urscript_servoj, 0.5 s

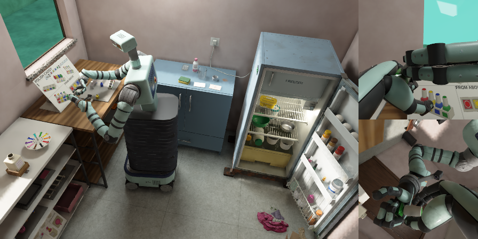R joints 47 26 -26 95 130 -67 -128, 507 45 981, 53 85 -7, -85 53 1, 25, tips 13 20 104, 20 57 105, 6 58 105. L joints 28 25 -26 113 21 -33 74, 546 27 932, 39 -81 -45, -85 -13 -51, 2, tips 12 -15 104, 17 -30 60, 5 -29 59. Torso joints 205. Base. Camera -283 1532 2125, 2 -74 -67, -100 -5 3
servoj([0.8223, 0.4480, -0.4562, 1.6559, 2.2653, -1.1759, -2.2394]) # right
rq_move(175) # right
set_thumb([0.013, 0.020, 0.104]) # right
set_index([0.020, 0.057, 0.105]) # right
set_middle([0.006, 0.058, 0.105]) # right
servoj([0.4839, 0.4306, -0.4527, 1.9752, 0.3726, -0.5831, 1.2948]) # left
rq_move(248) # left
set_thumb([0.012, -0.015, 0.104]) # left
set_index([0.017, -0.030, 0.060]) # left
set_middle([0.005, -0.029, 0.059]) # left
set_torso([0.205])
set_base([0.000, 0.000, 0.0000])

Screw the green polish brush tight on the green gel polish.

servoj([1.4343, 0.5549, -0.8504, 1.4350, 2.4018, -1.7957, -1.9126]) # right
rq_move(159) # right
set_thumb([0.012, 0.018, 0.104]) # right
set_index([0.020, 0.061, 0.105]) # right
set_middle([0.006, 0.060, 0.105]) # right
servoj([0.4822, 0.4314, -0.4528, 1.9796, 0.3730, -0.5854, 1.2952]) # left
rq_move(242) # left
set_thumb([0.012, -0.015, 0.105]) # left
set_index([0.017, -0.031, 0.058]) # left
set_middle([0.005, -0.032, 0.055]) # left
set_base([0.000, 0.000, 0.0001])
